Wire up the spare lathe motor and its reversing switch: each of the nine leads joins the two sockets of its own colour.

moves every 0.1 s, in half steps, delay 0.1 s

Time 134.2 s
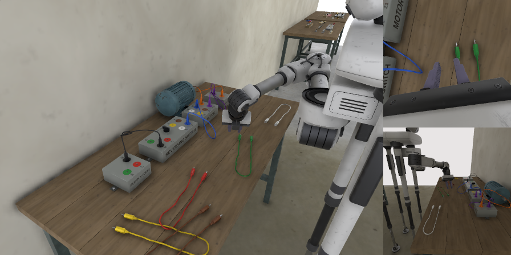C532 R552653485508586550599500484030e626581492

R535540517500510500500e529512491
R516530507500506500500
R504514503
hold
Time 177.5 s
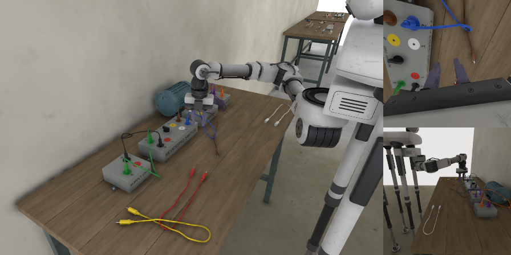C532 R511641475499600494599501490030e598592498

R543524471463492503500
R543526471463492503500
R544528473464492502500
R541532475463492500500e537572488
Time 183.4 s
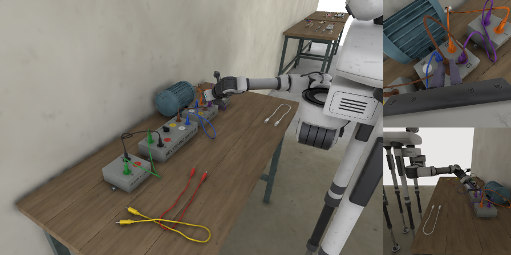C532 R519642536462563567587500549012e633601492

hold
hold
R500506500
R500510500501500502500
R500514500
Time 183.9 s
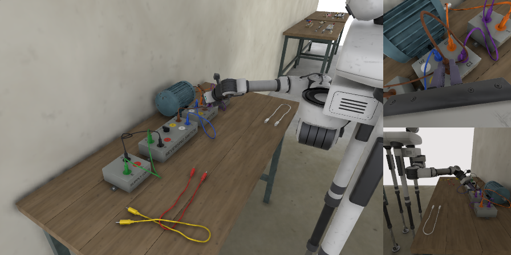C532 R519644536462564567587500549012e632602492

R502514499
R500514500
R500512500
R500514500
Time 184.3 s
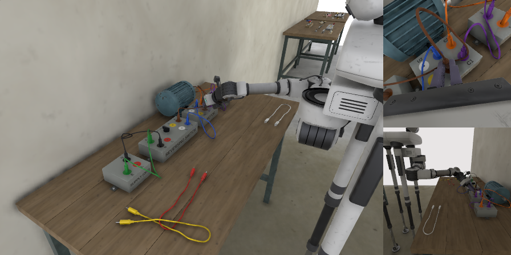C532 R519647535462563567587500549012e633605492

R500520500
R501526502
R501530502
R501536502
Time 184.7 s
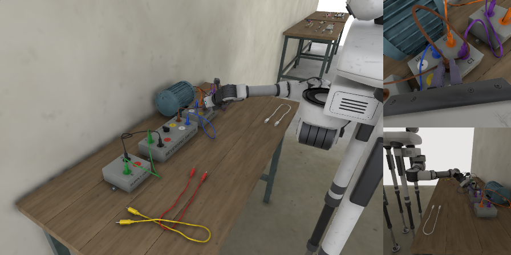C532 R519649535461562568587500549012e633607492

R501540502
R501534502
hold
R501524502
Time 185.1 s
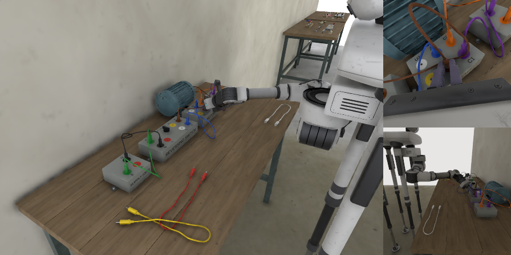C532 R519650535460560569587500550012e633609491

R500514500493500495500
R500506500
R500500500
R500498500
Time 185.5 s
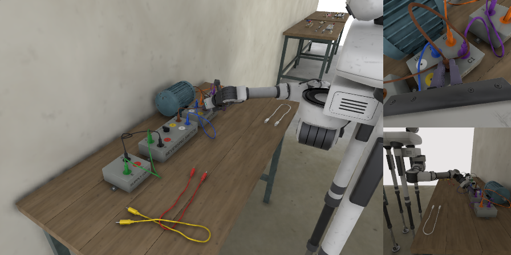C532 R519650535461562568587500550012e633608492

hold
R502498499
hold
R502498499500500500512
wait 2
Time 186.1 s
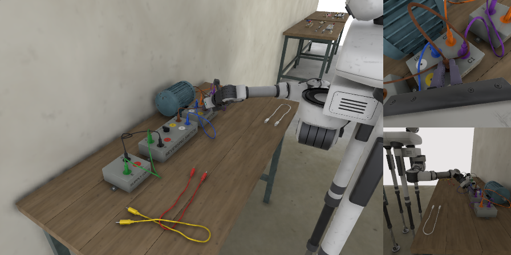C532 R519650536461563567587500550012e633608492

hold
hold
R500500500
R501498497
R508488486
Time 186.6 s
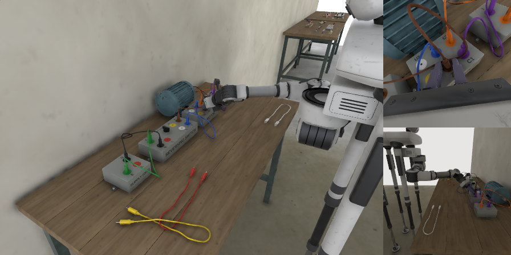C532 R520650535461563568587500550024e633607492

R516478475e515478494
R523472471499502498500e517472493
R527472471494504497500
R532474475487510493500
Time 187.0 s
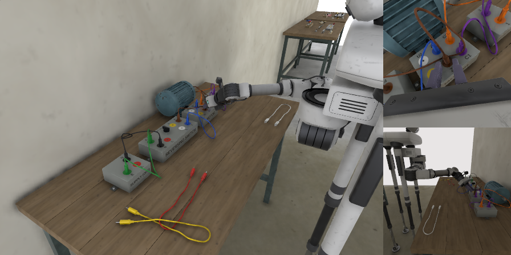C532 R522646531462563568587500549024e636604491

R536476478478514489500
R542480481473518488500
R550484486470520487506
R554488490470522487500
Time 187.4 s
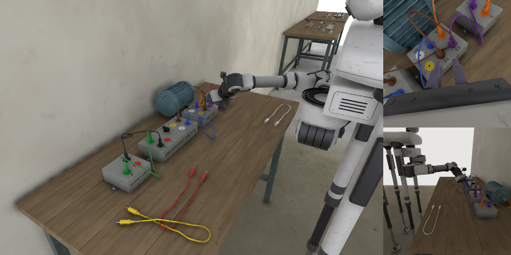C532 R530641527472574561591500541024e637597490

R554492495469522490500
R555496497467522491500
R557498500467522491500
R556500501468522492500
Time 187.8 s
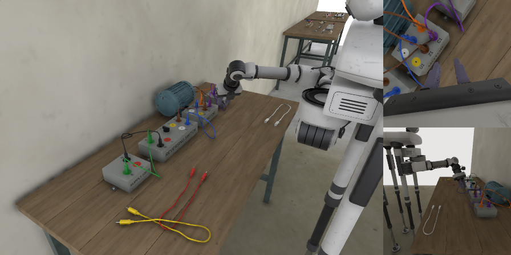C532 R541639525487588547597500526030e639593488

R556502501468522495500
R557504503468520495500
R557504503467520498500
R555506504467522498500
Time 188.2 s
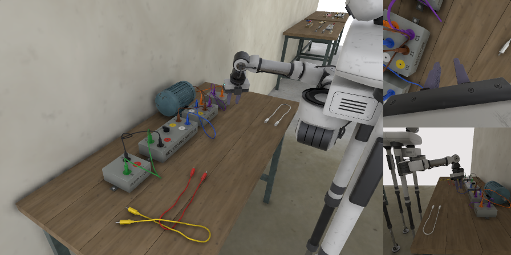C532 R553639526497596526599500510030e642593487

R556508506468522500500
R556510506468522500500
R556510506467520502500e518494488
R556512506467520502500e516486489
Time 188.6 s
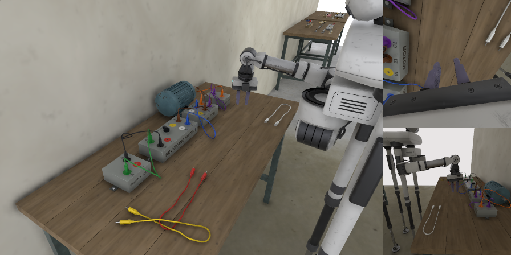C532 R565640527500600503600500494030e645595485

R554510506468522504500e518496488
R553514505469522506500e516502489
R554516506469522506500e513496490
R552516507468520509500e513500490
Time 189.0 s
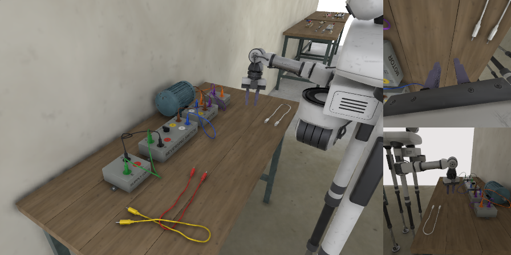C532 R576643528495598480598500479030e649594482

R552518507469520510500e513500490
R551522506469522510500e509506495
R550522507470522512500e510518494
R549528505471522514500e508524498
